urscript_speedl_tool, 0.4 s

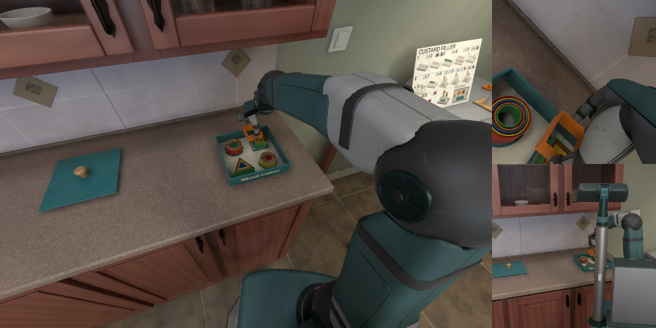R 21 437 527, 4 100 2, -34 -1 94, 32, tips 15 14 125, 15 79 125, 6 43 71. Base. Head 6 50. Camera 1426, 0 76 65, 100 0 0

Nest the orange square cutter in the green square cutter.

speedl(in_tool([-0.035, -0.021, 0.003, 0.00, 0.00, 0.06]), a=5)
rq_move(180)
set_thumb([0.000, 0.000, 0.000])
set_index([0.000, 0.000, 0.000])
set_middle([0.000, 0.000, 0.000])
set_base([0.000, 0.000, 0.000])
set_head([0.00, 0.00])
